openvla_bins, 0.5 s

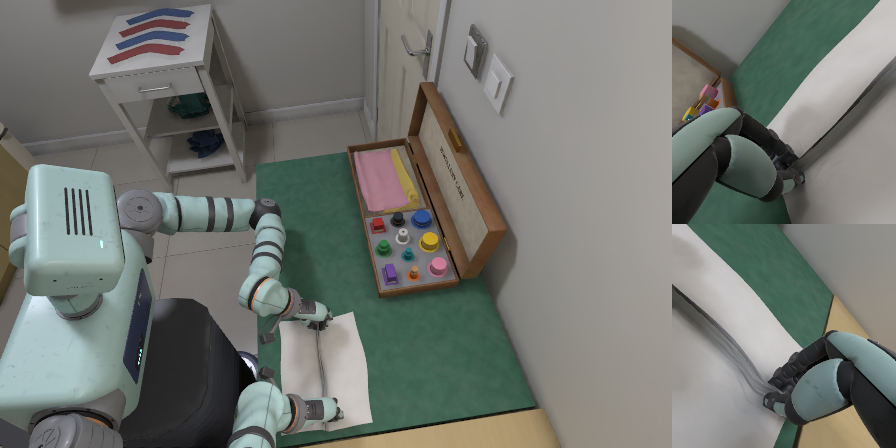R -21 397 794, 8 60 80, 99 -14 0, 0, tips 13 31 104, 18 43 105, 4 45 105. L -41 244 911, 8 60 80, -99 14 0, 1, tips 13 -31 103, 17 -43 105, 4 -45 105. Base. Camera 883, -7 -60 -80

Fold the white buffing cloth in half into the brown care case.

127 112 107 128 128 128 0 128 129 128 128 128 128 128 128 128 126 112 106 128 128 128 0 128 128 128 128 128 128 128 128 128 128 128 128
